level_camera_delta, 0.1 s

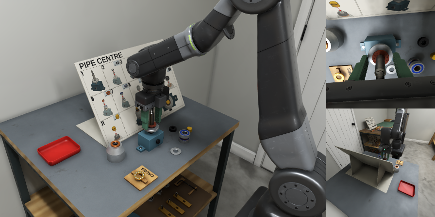R -11 505 755, 0 100 0, 66 0 75, 50. Base. Camera 598, 3 51 86, 100 -5 0

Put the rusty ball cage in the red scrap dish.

R500500500501500500460 B500500500
